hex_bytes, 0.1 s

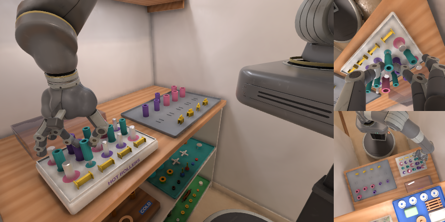R -239 264 370, -9 98 17, -99 -7 -13, 18, tips 0 -23 175, 30 94 176, 0 18 178, -30 94 176. Base. Camera 392, -1 43 90, 100 2 0

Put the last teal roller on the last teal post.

80D7FB858800800800FAB800800800800800800800800800800800800800800800
